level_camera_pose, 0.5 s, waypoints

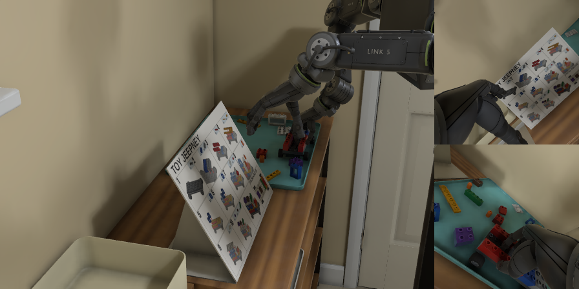R 262 736 1648, -2 100 -2, -94 -2 33, 14, tips 11 24 104, 20 50 105, 0 51 104, -8 36 47, -18 35 43. L 116 452 1064, 0 100 0, 95 0 -32, 81, tips 13 10 103, 18 -89 104, 3 -90 105, -11 -90 102, -24 -88 86. Base. Camera 1570, 0 41 91, 100 1 0
R566684662498600498406498533014t500500500i500500500m500500500r500500500l500500500 L529613516500600500595500468081t500500500i500500500m500500500r500500500l500500500 B500500500

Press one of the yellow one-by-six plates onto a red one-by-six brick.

R566676662498600498406498533024t501497500i500507500m503507501r500498504l500499504
